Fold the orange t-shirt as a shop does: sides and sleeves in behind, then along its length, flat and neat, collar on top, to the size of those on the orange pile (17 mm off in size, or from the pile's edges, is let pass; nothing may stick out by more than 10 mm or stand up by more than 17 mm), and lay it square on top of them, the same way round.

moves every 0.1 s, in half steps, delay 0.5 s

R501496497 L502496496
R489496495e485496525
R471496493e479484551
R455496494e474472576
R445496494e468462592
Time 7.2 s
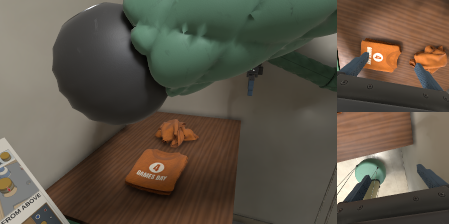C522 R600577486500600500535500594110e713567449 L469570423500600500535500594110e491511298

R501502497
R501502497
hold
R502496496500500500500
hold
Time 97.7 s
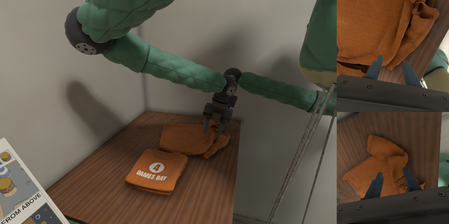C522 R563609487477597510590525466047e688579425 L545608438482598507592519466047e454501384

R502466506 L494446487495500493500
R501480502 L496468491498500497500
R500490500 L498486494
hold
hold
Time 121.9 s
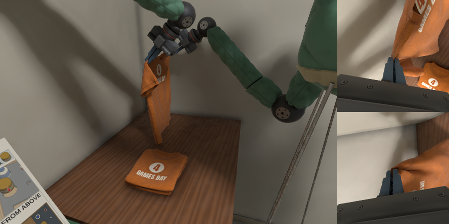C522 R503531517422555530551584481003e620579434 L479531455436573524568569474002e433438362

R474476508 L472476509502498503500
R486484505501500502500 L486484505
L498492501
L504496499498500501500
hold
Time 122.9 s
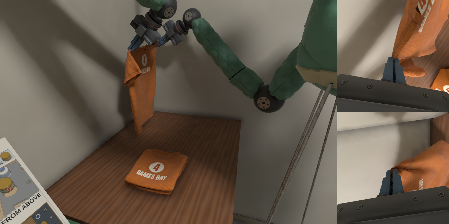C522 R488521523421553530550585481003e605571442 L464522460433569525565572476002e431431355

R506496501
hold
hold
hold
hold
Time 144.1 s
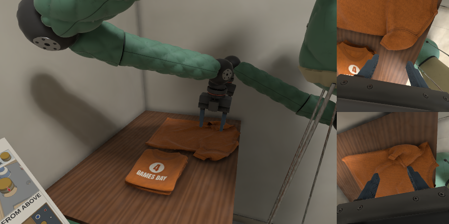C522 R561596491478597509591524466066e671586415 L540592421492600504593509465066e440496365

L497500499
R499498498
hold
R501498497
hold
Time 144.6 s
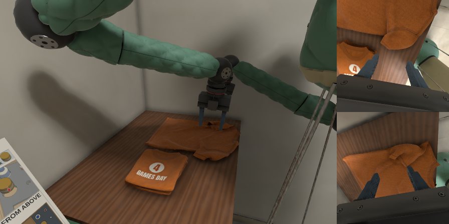C522 R561596491477597509591524466066e669586416 L540591421492600504593509465066e440495364

hold
R502500496503484498497 L497504499499500498497
R503504493506468498496 L491510501499500498495
R504504495506462498500 L489514502499500498500
R504504495504462499500 L489512502
R503504493504462499500 L489512502501500497500
R504506492506462498497 L491512501501500497496
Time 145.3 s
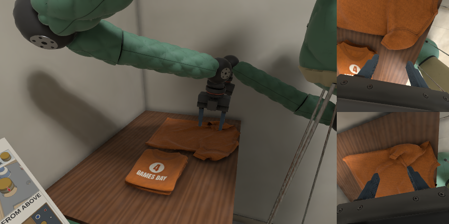C522 R561597491477597509591524466066e669586416 L540592421492600504593509465066e440495364

R504504492506462498500 L491512501499500498500
R503504493506462498500 L491512501499500498500
R503504493506462498500 L489512502
R504504495506462498496 L489512502499500498496
R503504493506462498500 L489512502
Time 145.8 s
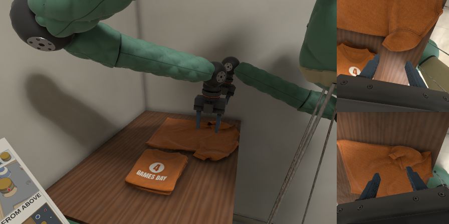C522 R561598490477597506597523499062e678582424 L537595422494600503593507465061e439496362

R503504493506462498500 L488512501501500497500
R503504493503462498500 L488512501
R503504493503462498496 L489512502499500498495e500500500
R503504493506462498500 L489512502e499498503
R503504493506462498500 L489512502
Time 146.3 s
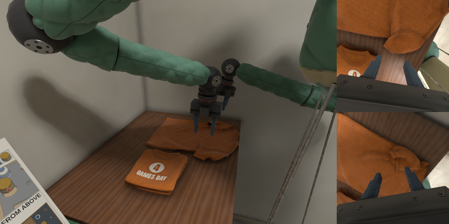C522 R562601488477597503592520534055e686577433 L534599423496600501594505465053e438497360

R503504493506462498500 L489512502501500497500
R503504493506462498497 L489512502501500497496
R503504493506464498500 L488512501
R502504492506464498500 L490512500499500498500
R503504493506462498500 L491512501
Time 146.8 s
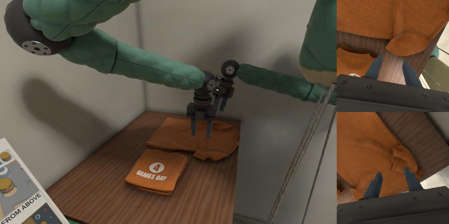C522 R563603487478598500573516566051e691571443 L531603425497600501594503465048e438498359

R503504493504462499496 L489512502499500498495
R503504493505462497500 L489512502
R503504493506462498500 L491512501501500497500
R503504493506462498500 L494514499
R503504493506462498497 L498516497
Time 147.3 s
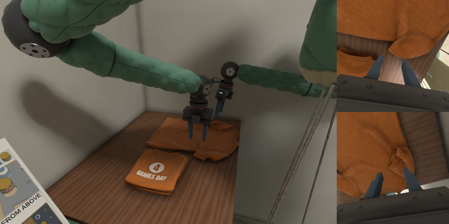C522 R564605486481598498546511588048e695566451 L528607426499600500594501465044e438499357

R504500499506462498500 L499518498e507506510
R499506496499498498500 L499494503e499496503 B500500500
hold
hold
hold
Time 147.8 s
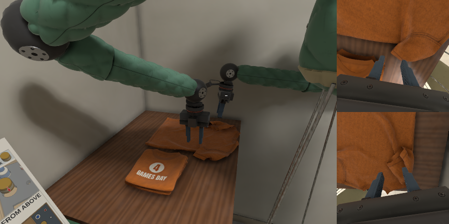C522 R564607484483599496512506599044e697560458 L526611427501600500594499465039e438501356

R502496499 L503496498
Re489512491
Re483530468
Re475544449
Re469548441
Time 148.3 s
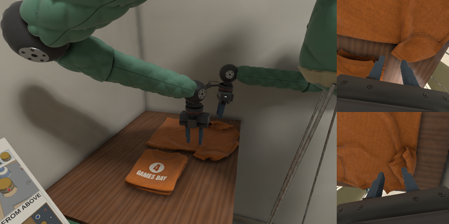C522 R564608484484599496510505599041e696560459 L526612427501600500594499465039e438501356

Re465548439
Re463544438
Re458542439
Re455542438
Re454538440
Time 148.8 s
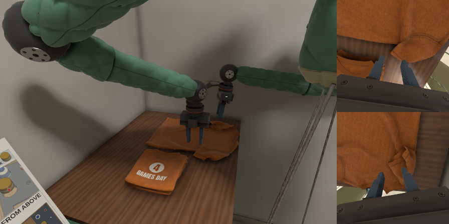C522 R564608484484599496510506599041e694565452 L526612427501600500594499465039e438501356

Re452536441
Re448532441
Re445532441
Re444526444
Re444524446
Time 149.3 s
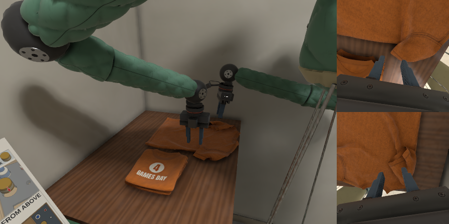C522 R564607484484599496510506599041e686577434 L526612427501600500594499465039e438501356

hold
Re480506492
hold
hold
hold
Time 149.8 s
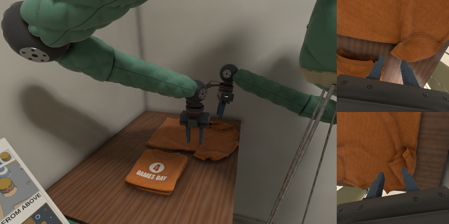C522 R564607484484599496510506599041e674585417 L526612427501600500594499465039e438501356

hold
R503504498502492499500 L501504497
R505512497503482498500 L501510497
R507514495502480496500 L502512499
R506514498502480496497 L503512498
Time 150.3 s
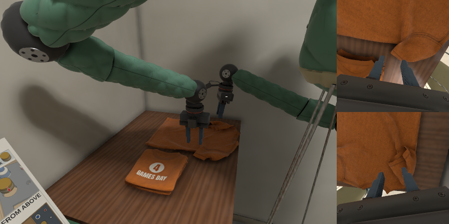C522 R564607484484599496510505599041e670587411 L526612427501600500594499465039e438501356

R505514497504478495497 L503512498
R505512497505478497500 L501512497
R505512497503478498500 L501512497
R505514497502480496500 L502514496
R506514498504480495500 L503512498501500502500
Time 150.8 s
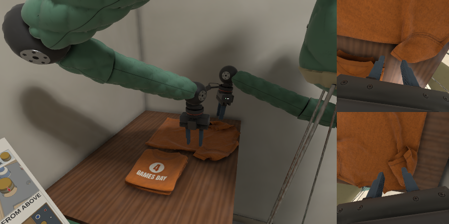C522 R565610483486599496500504600041e673586414 L526614427501600500594499465039e438502356

R505514497504480495500 L502512499
R505516497502484496500 L502512499
R503520498502488496500 L501512497
R501522497504490495500 L501510497
R501522497503492493500 L501508497
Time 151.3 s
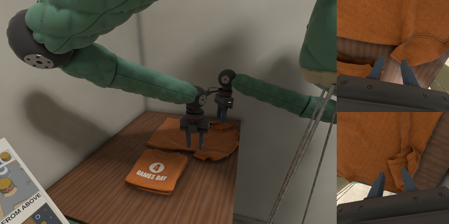C522 R566614483491600497480501598038e678584420 L526618427501600500594499465039e440505356

R503522498501492494500 L501508497
R503522498501492494500 L501508497
R502516499502494496500 L501508497
R501510497e487504499 L501508497
R499506496 L501508497e504500509
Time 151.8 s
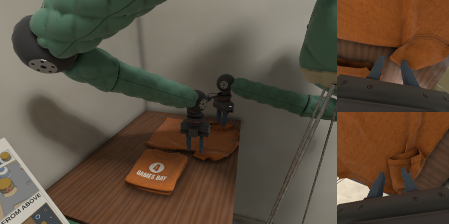C522 R567620483496600499466500594038e680582425 L526622427500600500594500465039e441507356

R499506496 L501506497e505500511
L500502500
R502500499
hold
hold
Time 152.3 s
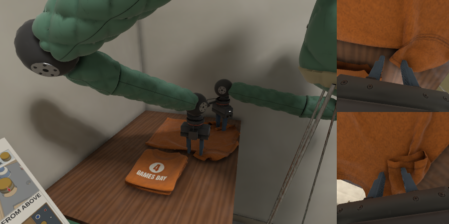C522 R567625483500600500461500592038e680582426 L526624427500600500594500465039e441509356

hold
hold
L502496499
R502496499
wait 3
R501498497
R501500497
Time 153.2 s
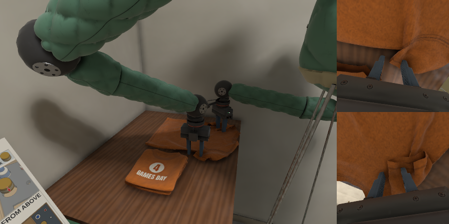C522 R567627483500600500461500592038e680582425 L527626427500600500594500465039e442509357

R501502497
R501502497
hold
R501498497500500500493
hold
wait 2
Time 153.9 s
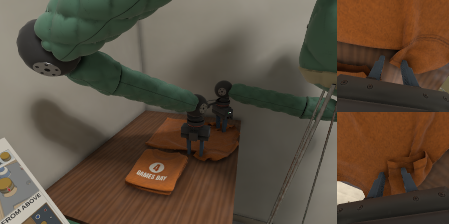C522 R567627483500600500461500592038e680582425 L527626427500600500594500465039e442509357

R501498497500500500495
hold
R502500499500500500494
hold
hold
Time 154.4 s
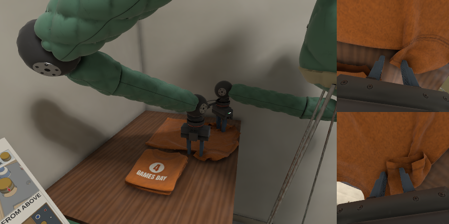C522 R567627483500600500461500592031e680582425 L527626427500600500594500465039e442509357

R501498497
R501498497500500500495
hold
R502498499500500500494
hold
R501498497500500500497
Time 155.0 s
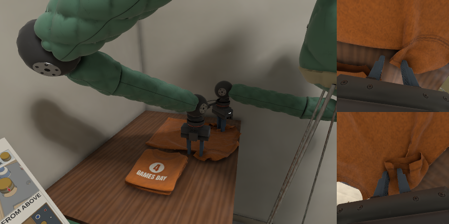C522 R567627483500600500461500592021e680582425 L527626427500600500594500465039e442509357

hold
R501500497500500500495
hold
hold
hold
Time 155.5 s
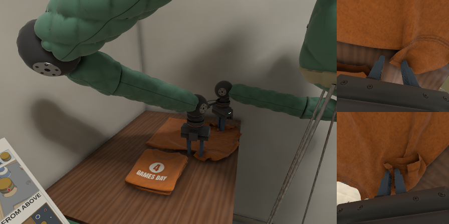C522 R567627483500600500461500592010e680582425 L527626427500600500594500465039e442509357

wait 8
L501500497
hold
L501502497
hold
L502502499
hold
L501500497
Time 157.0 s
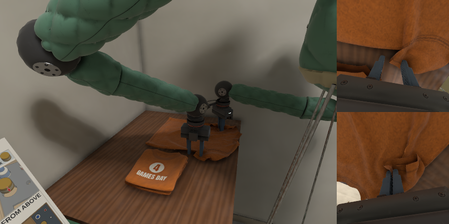C522 R567627483500600500461500592003e680582425 L527626427500600500594500465039e442509357

L501500497
L501502497
L502502499500500500492
hold
hold
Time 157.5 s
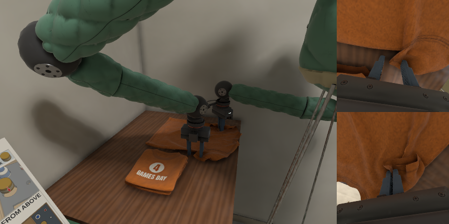C522 R567627483500600500461500592003e680582425 L527627427500600500594500465039e442510357

hold
L501498497500500500494
hold
L501498497500500500493
L501500497
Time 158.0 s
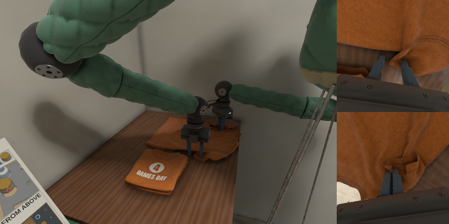C522 R567627483500600500461500592003e680582425 L527628427500600500594500465032e442510357

hold
L502502499
L500502500500500500494
L499502498
hold
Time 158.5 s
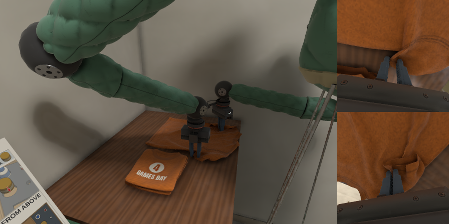C522 R567627483500600500461500592003e680582425 L527628427500600500594500465018e442510357

hold
L501500497501500502496
hold
L501502497500500500497
hold
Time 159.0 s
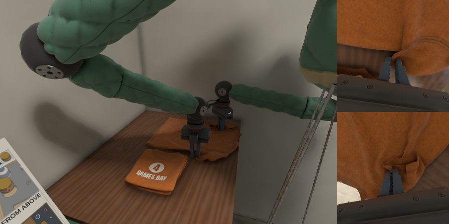C522 R567627483500600500461500592003e680582425 L527628427500600500594500465012e443511357

hold
hold
hold
hold
L499500498
